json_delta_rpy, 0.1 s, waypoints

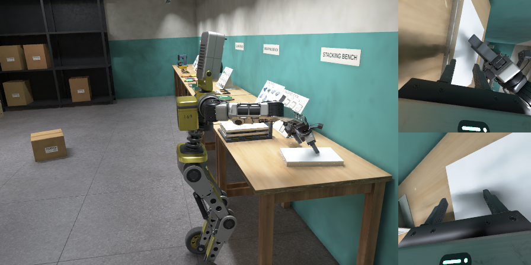R 651 -103 61, 56 19 -81, -15 -94 -32, 84. L 600 -20 81, 21 -83 -51, -9 -53 84, 41. Base. Camera -162 -1706 700, 9 95 -30, 99 -10 -4

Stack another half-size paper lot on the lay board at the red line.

{"right": {"position": {"x": -0.9, "y": 1.3, "z": -17.2}, "rotation": {"roll": 4.2, "pitch": 0.4, "yaw": 0.4}, "grip": 0.73}, "left": {"position": {"x": 5.8, "y": -15.9, "z": -12.6}, "rotation": {"roll": 0.1, "pitch": 0.2, "yaw": 0.1}}, "base": {"forward": 0.0, "left": 0.1, "turn_left": 0.0}}
